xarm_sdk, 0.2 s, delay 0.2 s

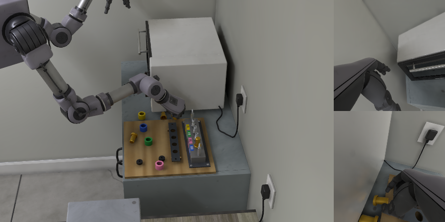R 586 -328 42, 18 33 -93, 77 -64 -8, 16, tips 15 25 125, 22 68 126, 5 44 74, -11 40 66, -27 37 59. L 617 192 328, 0 0 -100, -100 0 0, 96, tips 15 12 123, 26 -105 124, 5 -106 125, -16 -106 122, -40 -102 103. Base. Camera -442 -1766 1354, 45 66 -59, 82 -57 0
right.set_servo_cartesian([585.6, -328.1, 41.5, -174.9, -21.5, 48.5])
right.set_gripper_position(146)
right.move_thumb(15.3, 24.5, 124.5)
right.move_index(22.4, 68.2, 125.8)
right.move_middle(5.0, 43.8, 74.0)
right.move_ring(-11.3, 39.9, 65.8)
right.move_little(-27.0, 37.5, 59.4)
left.set_servo_cartesian([616.5, 191.8, 327.6, -180.0, 0.0, -90.0])
left.set_gripper_position(850)
left.move_thumb(15.0, 12.0, 123.1)
left.move_index(25.9, -105.4, 124.4)
left.move_middle(5.0, -106.2, 125.3)
left.move_ring(-16.1, -106.3, 121.7)
left.move_little(-39.7, -102.0, 103.2)
base.move(0.0, 0.0, 0.0)

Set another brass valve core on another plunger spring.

right.set_servo_cartesian([585.0, -329.1, 29.2, -174.9, -21.5, 48.5])
right.set_gripper_position(145)
right.move_thumb(15.4, 24.3, 124.6)
right.move_index(22.2, 68.3, 125.8)
right.move_middle(5.0, 43.6, 73.3)
right.move_ring(-11.5, 39.7, 65.5)
right.move_little(-27.2, 37.2, 59.2)
left.set_servo_cartesian([616.5, 191.9, 327.5, -180.0, 0.0, -90.0])
base.move(-0.1, 0.0, 0.0)
